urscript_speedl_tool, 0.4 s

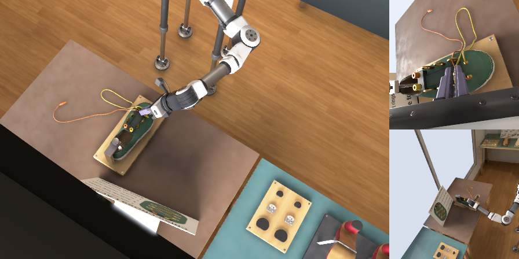R -74 1599 665, -70 72 3, 49 44 75, 5. Base. Camera 1699, 7 93 35, 100 -8 0

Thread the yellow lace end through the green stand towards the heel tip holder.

speedl(in_tool([0.007, 0.000, 0.003, 0.02, 0.15, -0.01]), a=5)
rq_move(254)
set_base([0.000, 0.000, 0.000])
